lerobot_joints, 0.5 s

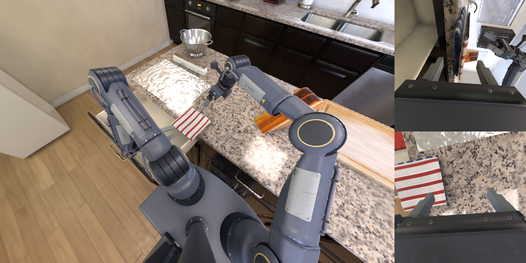R joints -36 69 37 50 141 -69 -19, 448 296 1043, 3 34 -94, 99 -10 0, 110. L joints 79 43 -28 126 64 101 76, 205 376 934, 93 -36 -8, 9 0 100, 69. Torso joints 539. Camera 23 47 1536, 39 33 -86, 65 -76 0
{"right_j1.pos": -36.0, "right_j2.pos": 69.4, "right_j3.pos": 36.6, "right_j4.pos": 49.9, "right_j5.pos": 141.4, "right_j6.pos": -69.1, "right_j7.pos": -18.6, "right_grip.pos": 100, "left_j1.pos": 78.9, "left_j2.pos": 43.3, "left_j3.pos": -27.7, "left_j4.pos": 126.5, "left_j5.pos": 64.1, "left_j6.pos": 101.1, "left_j7.pos": 76.3, "left_grip.pos": 63, "t1.pos": 539.0}

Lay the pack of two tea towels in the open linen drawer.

{"right_j1.pos": -36.0, "right_j2.pos": 69.4, "right_j3.pos": 36.6, "right_j4.pos": 49.9, "right_j5.pos": 141.4, "right_j6.pos": -69.1, "right_j7.pos": -18.6, "right_grip.pos": 100, "left_j1.pos": 74.2, "left_j2.pos": 42.7, "left_j3.pos": -25.0, "left_j4.pos": 129.8, "left_j5.pos": 69.9, "left_j6.pos": 97.6, "left_j7.pos": 76.4, "left_grip.pos": 63, "t1.pos": 539.0}
